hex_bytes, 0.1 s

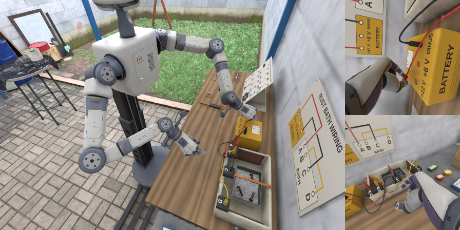R 106 677 462, 64 72 27, 38 1 -93, 30, tips 15 16 124, 15 78 125, 6 43 74, -10 40 66, -21 39 60. L 463 756 724, 57 76 31, -57 9 82, 1, tips 15 -37 124, 16 -60 126, 6 -44 65, -10 -40 57, -21 -40 52. Base. Camera 891, -4 69 72, 100 5 0

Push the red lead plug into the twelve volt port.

800800800800800800B178008008008008008008008008008008008008008008007F68177E27F7891744FFF8008008008008008008008008007F47E97F6800800800800800800
